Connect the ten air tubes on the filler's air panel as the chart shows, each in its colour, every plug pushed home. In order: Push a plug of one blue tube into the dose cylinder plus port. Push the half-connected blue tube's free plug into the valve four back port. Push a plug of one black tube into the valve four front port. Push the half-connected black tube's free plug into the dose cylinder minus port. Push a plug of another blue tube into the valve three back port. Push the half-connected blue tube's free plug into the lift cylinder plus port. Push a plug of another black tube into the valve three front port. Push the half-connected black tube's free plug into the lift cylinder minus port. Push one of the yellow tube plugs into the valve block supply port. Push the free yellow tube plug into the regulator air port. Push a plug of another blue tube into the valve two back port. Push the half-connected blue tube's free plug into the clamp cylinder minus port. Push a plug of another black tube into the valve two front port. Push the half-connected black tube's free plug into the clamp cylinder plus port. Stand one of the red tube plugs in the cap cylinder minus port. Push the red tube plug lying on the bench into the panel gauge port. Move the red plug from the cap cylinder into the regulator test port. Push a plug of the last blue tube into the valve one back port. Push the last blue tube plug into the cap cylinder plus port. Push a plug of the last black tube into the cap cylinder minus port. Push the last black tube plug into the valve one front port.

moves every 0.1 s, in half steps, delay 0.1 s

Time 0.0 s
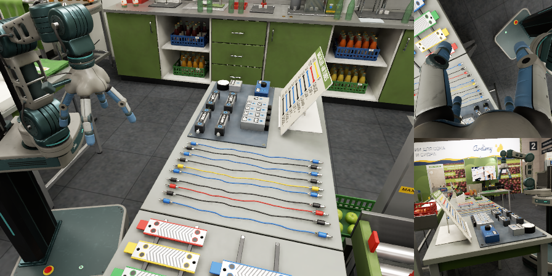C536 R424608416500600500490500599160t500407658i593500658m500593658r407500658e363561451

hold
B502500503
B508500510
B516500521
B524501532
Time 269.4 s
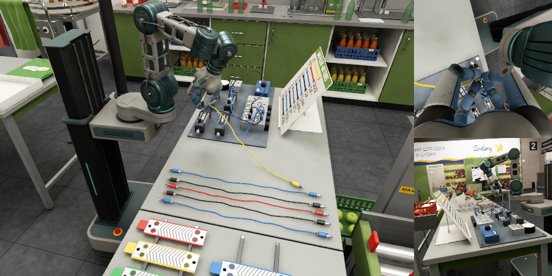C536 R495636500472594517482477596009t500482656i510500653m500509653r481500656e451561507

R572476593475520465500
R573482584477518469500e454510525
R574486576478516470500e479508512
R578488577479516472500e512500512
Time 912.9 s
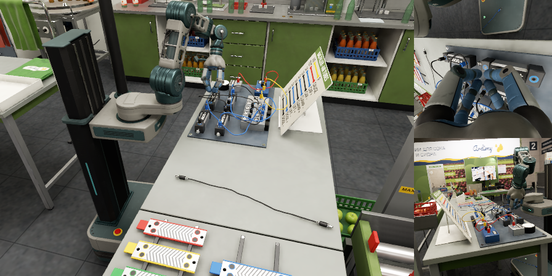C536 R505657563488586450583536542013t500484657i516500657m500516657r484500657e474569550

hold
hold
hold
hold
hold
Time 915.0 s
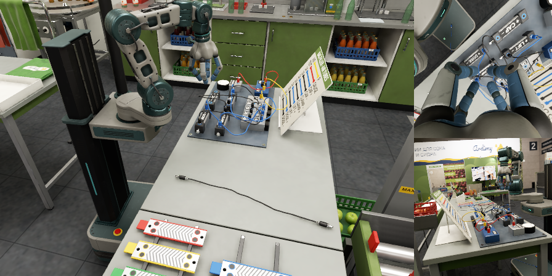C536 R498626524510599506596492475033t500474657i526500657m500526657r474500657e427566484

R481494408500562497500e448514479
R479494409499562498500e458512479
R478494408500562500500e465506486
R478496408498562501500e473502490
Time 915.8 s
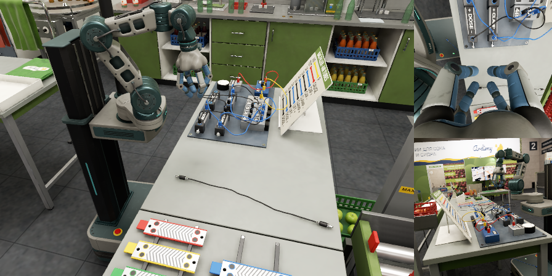C536 R489623484513599496536491407033t500474657i526500657m500526657r474500657e410568484

R476506404500562503500
R473506404501562504500
R468508405501562504500
R468508407504562505500e524482512
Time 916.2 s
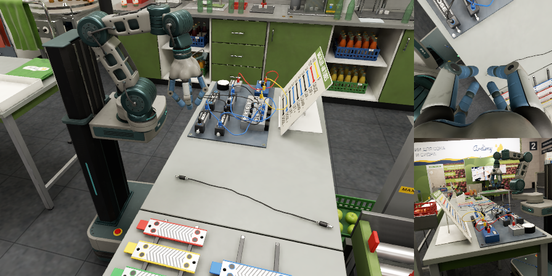C536 R483623464508599492491493401033t500474657i526500657m500526657r474500657e411565491

R472508417506556505500
R474508425508550504500
R480508441507544503500
R483506456506536501500
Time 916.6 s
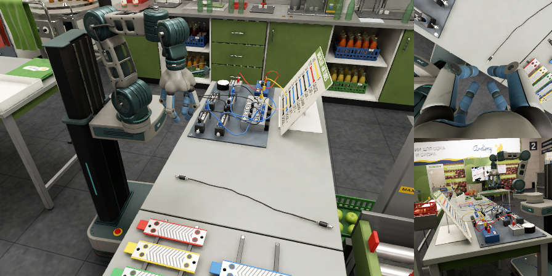C536 R477625446501600496452497412033t500474657i526500657m500526657r474500657e418562491

R487506468506526501500
R491504477506518501500
R495502486503510500500
hold
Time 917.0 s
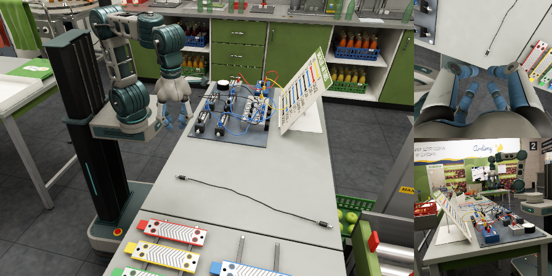C536 R474626440500600500437500422033t500474657i526500657m500526657r474500657e422561489

hold
hold
hold
hold
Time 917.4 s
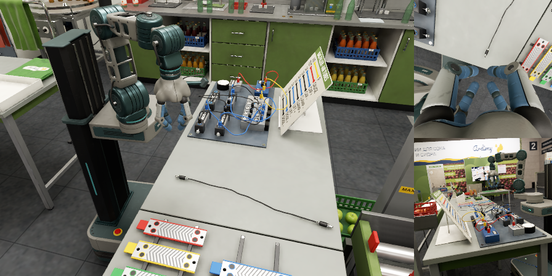C536 R474626440500600500437500422033t500474657i526500657m500526657r474500657e421561489

hold
E499500
E491501
E475501
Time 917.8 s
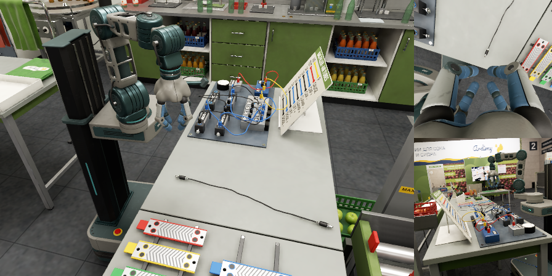C536 R474626440500600500437500422033t500474657i526500657m500526657r474500657e421561489

E454502
E432503
E411504
E391505
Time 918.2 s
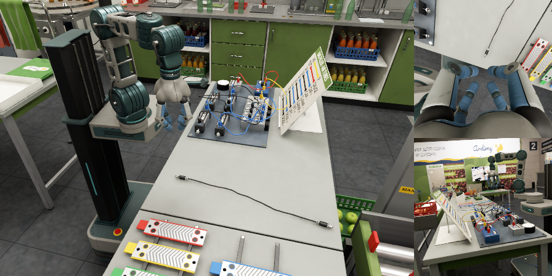C536 R474626440500600500437500422033t500474657i526500657m500526657r474500657e421561489

E373506
E356506
E343507
E332507
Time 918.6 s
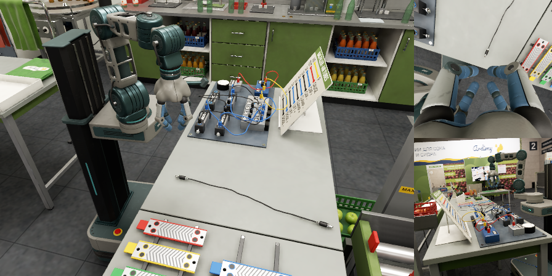C536 R474626440500600500437500422033t500474657i526500657m500526657r474500657e421561489

E325508
E320508
E318508
E319508
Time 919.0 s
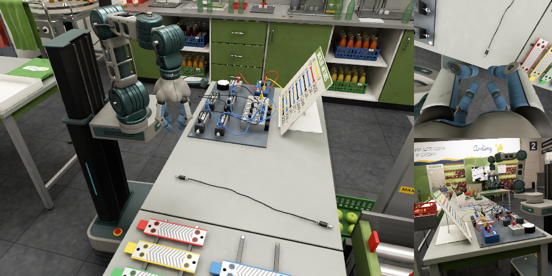C536 R474626440500600500437500422033t500474657i526500657m500526657r474500657e421561489

E324508
E331508
E342507
E355507
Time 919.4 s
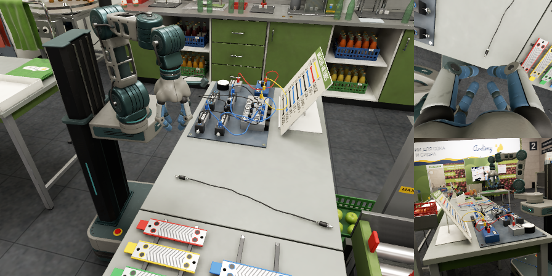C536 R474626440500600500437500422033t500474657i526500657m500526657r474500657e421561489

E371506
E388505
E408504
E430503
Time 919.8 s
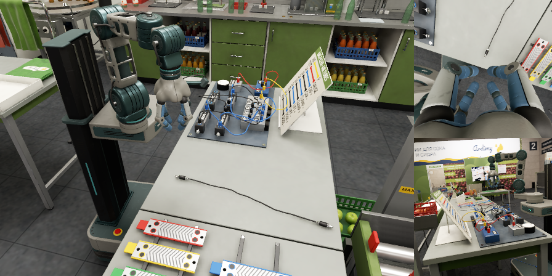C536 R474626440500600500437500422033t500474657i526500657m500526657r474500657e421561489

E453502
hold
hold
hold
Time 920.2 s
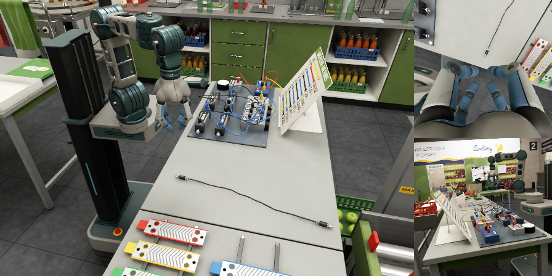C536 R474626440500600500437500422033t500474657i526500657m500526657r474500657e421561489

hold
hold
hold
hold
hold
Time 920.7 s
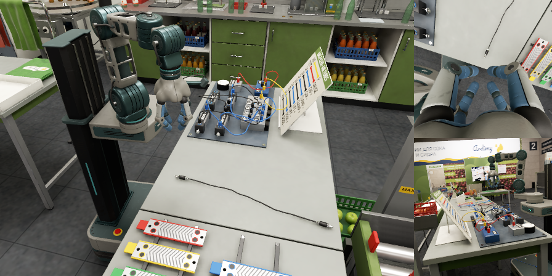C536 R474626440500600500437500422033t500474657i526500657m500526657r474500657e421561489

B497500500
B489500500
B478500500
B467500500
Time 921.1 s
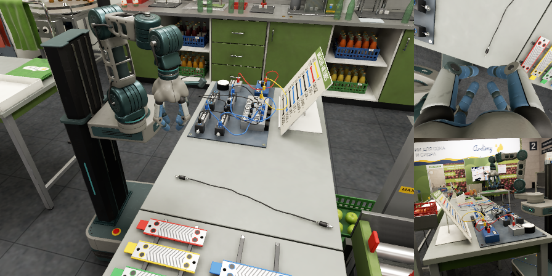C536 R469626441500600500437500422033t500474657i526500657m500526657r474500657e416561490

B457500501
B449500501
B443500501
B438500501
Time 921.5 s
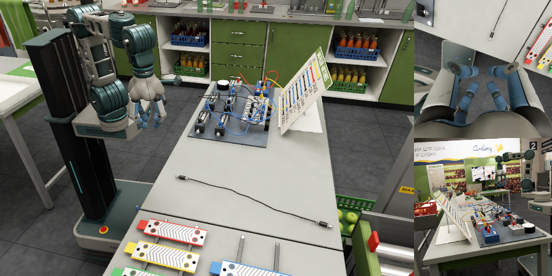C536 R447626444500600500437500422033t500474657i526500657m500526657r474500657e395561494

B436500501
B437500500
B440500500
B444500500
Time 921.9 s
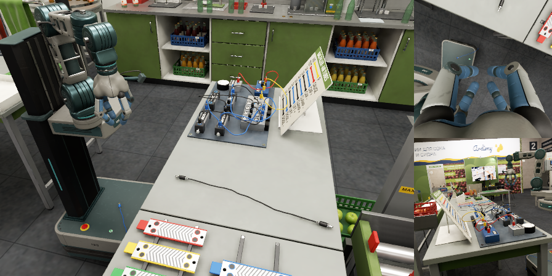C536 R420626449500600500437500422033t500474657i526500657m500526657r474500657e367561498

B451500500
B460500500
B470500500
B481500500
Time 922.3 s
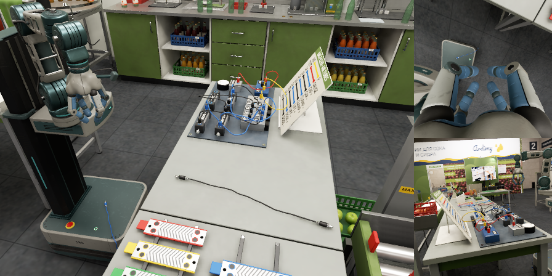C536 R401626452500600500437500422033t500474657i526500657m500526657r474500657e349561501

hold
hold
hold
hold
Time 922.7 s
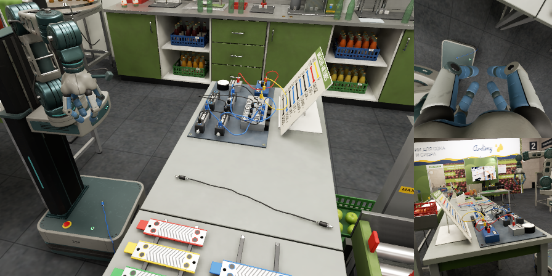C536 R400626452500600500437500422033t500474657i526500657m500526657r474500657e347561502

hold
hold
hold
hold
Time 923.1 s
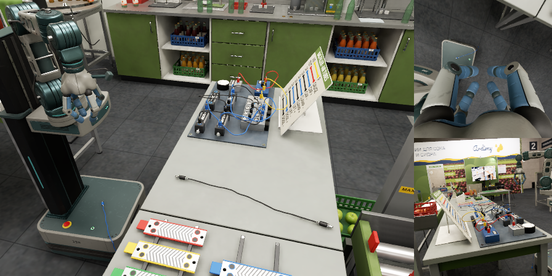C536 R400626452500600500437500422033t500474657i526500657m500526657r474500657e347561502

hold
hold
hold
hold
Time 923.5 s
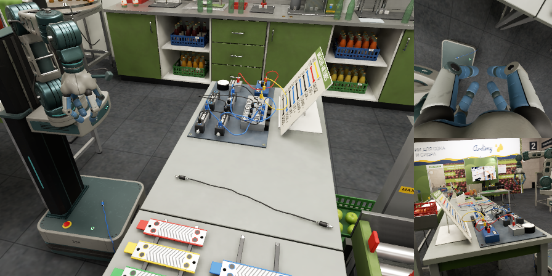C536 R400626452500600500437500422033t500474657i526500657m500526657r474500657e347561502

hold
hold
hold
hold
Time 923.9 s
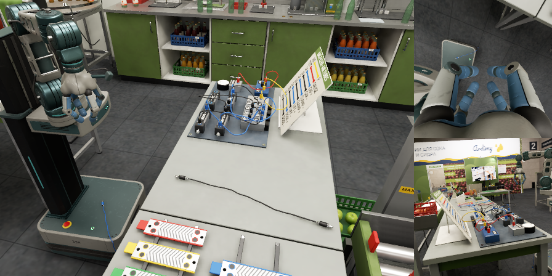C536 R400626452500600500437500422033t500474657i526500657m500526657r474500657e347561502

hold
hold
hold
hold
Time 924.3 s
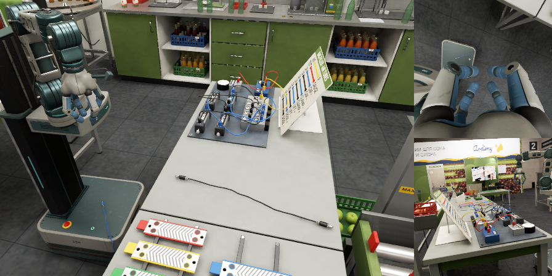C536 R400626452500600500437500422033t500474657i526500657m500526657r474500657e347561502

hold
hold
hold
hold
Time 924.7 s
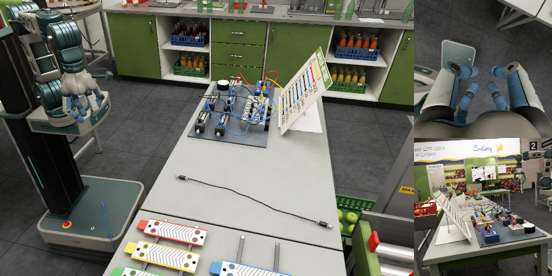C536 R400626452500600500437500422033t500474657i526500657m500526657r474500657e347561502

hold
hold
hold
hold
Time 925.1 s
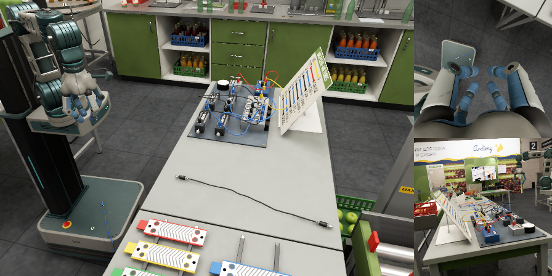C536 R400626452500600500437500422033t500474657i526500657m500526657r474500657e347561502

hold
hold
hold
hold
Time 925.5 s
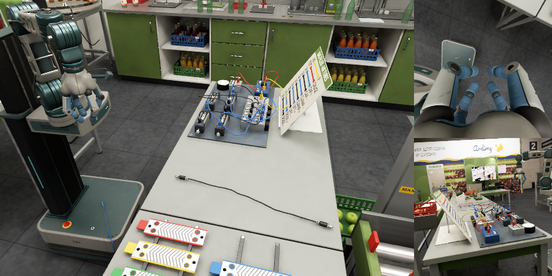C536 R400626452500600500437500422033t500474657i526500657m500526657r474500657e347561502

hold
hold
hold
hold
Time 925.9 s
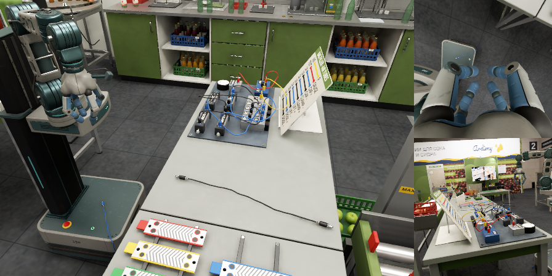C536 R400626452500600500437500422033t500474657i526500657m500526657r474500657e347561502

hold
hold
hold
hold
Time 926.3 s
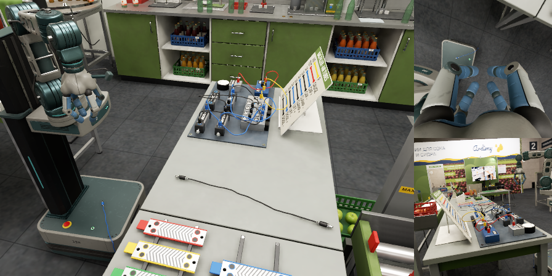C536 R400626452500600500437500422033t500474657i526500657m500526657r474500657e347561502

hold
hold
hold
hold
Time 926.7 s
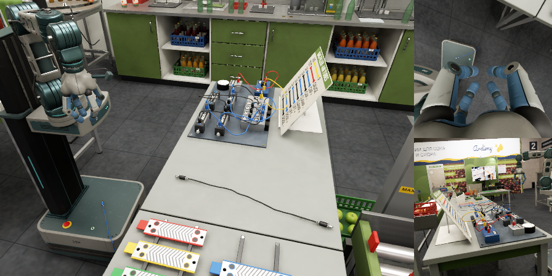C536 R400626452500600500437500422033t500474657i526500657m500526657r474500657e347561502

hold
hold
hold
hold
